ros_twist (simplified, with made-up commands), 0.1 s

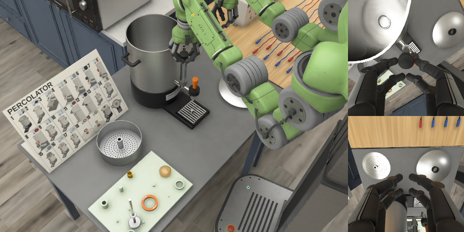R 494 -370 269, 0 0 -100, -97 26 0, 12, tips 19 -14 146, 18 14 147, -18 14 147, -18 -14 146. L 523 -51 327, 0 0 -100, -85 -52 0, 33, tips 19 24 147, 18 -24 146, -18 -8 142, -18 8 142. Base. Camera 137 813 1256, 26 -53 -81, -89 -45 1

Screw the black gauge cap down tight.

right_twist: {linear: {x: 0.000, y: 0.000, z: 0.000}, angular: {x: 0.00, y: 0.00, z: 0.00}}
right_gripper: {position: 0.012}
right_thumb: {thumb_x: 0.000, thumb_y: 0.000, thumb_z: 0.000}
right_index: {index_x: 0.000, index_y: 0.000, index_z: 0.000}
right_middle: {middle_x: 0.000, middle_y: 0.000, middle_z: 0.000}
right_ring: {ring_x: 0.000, ring_y: 0.000, ring_z: 0.000}
left_twist: {linear: {x: -0.020, y: -0.030, z: 0.000}, angular: {x: -0.04, y: -0.02, z: 1.72}}
left_gripper: {position: 0.041}
left_thumb: {thumb_x: 0.000, thumb_y: 0.032, thumb_z: -0.001}
left_index: {index_x: 0.000, index_y: -0.032, index_z: 0.000}
left_middle: {middle_x: 0.000, middle_y: -0.064, middle_z: 0.011}
left_ring: {ring_x: 0.000, ring_y: 0.051, ring_z: 0.010}
cmd_vel: {linear: {x: 0.000, y: 0.000}, angular: {z: 0.00}}
